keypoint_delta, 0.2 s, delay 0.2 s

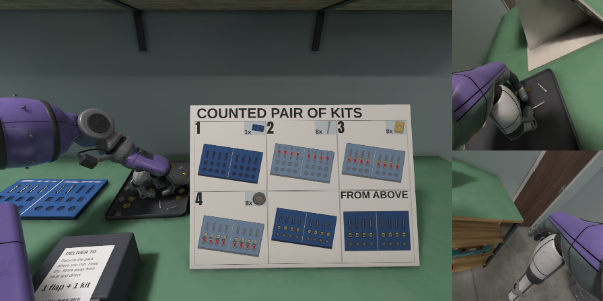R 424 130 -230, 12 98 12, 69 -17 70, 96, tips 15 -12 123, 21 106 124, 4 106 125, -13 107 122. L -170 350 437, 3 100 1, -96 3 -27, 4, tips 18 -33 107, 18 -61 108, 6 -43 74, -10 -40 66. Base. Head 45 27. Camera 369, 0 45 89, 100 0 0

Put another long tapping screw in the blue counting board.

R500500500t500500500i500500500m500500500r500500500 L503520490495501501504501503i500500500m500500500r500500500
